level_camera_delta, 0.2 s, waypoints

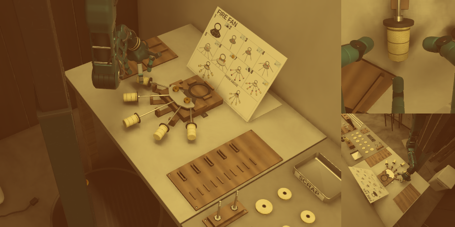R -111 1252 1463, 5 100 -1, -79 3 -62, 74, tips 0 -45 153, 39 23 152, -39 23 153. Base. Camera 1324, 1 71 70, 100 -1 0

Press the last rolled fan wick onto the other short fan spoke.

R501442500500501501501t500500500i500500500m500500500 B500500500
